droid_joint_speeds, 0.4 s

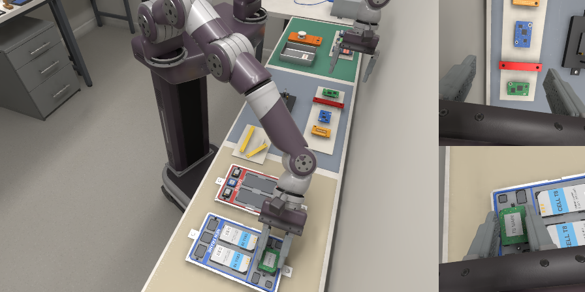R joints 3 60 42 27 117 -45 107, 645 -364 895, 30 -65 -70, -91 -41 0, 37. L joints 13 32 2 112 26 35 73, 457 219 1012, 9 -24 -97, -95 -31 -2, 94. Torso joints 760. Camera 756 -625 1550, -49 46 -74, 69 73 0

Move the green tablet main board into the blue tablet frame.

[0.00, 0.04, -0.02, -0.02, 0.00, -0.01, 0.00, 0.65, 0.00, 0.00, 0.00, 0.00, 0.00, 0.00, 0.00, 0.00, 0.000]
